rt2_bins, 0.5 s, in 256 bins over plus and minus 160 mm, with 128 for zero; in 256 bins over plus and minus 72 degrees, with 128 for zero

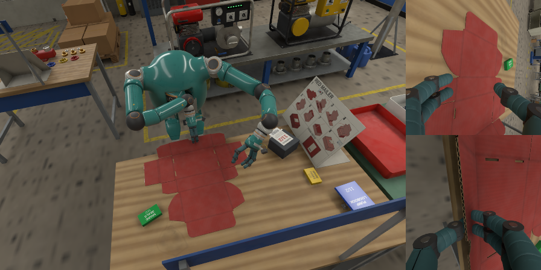R 390 32 849, 49 0 -87, 87 0 49, 0, tips 0 -11 145, 12 3 145, -12 3 145. L 665 206 941, 31 -67 -68, 5 -70 71, 60, tips 0 39 146, 12 -38 146, -12 -38 147. Base. Camera 1245 -23 1812, -67 8 -73, 20 98 -8

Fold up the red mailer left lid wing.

0 131 129 159 128 128 128 255 128 128 128 128 128 128 128 128 128 131 128 118 128 128 128 133 128 128 128 128 128 128 128 128 128 128 128 128
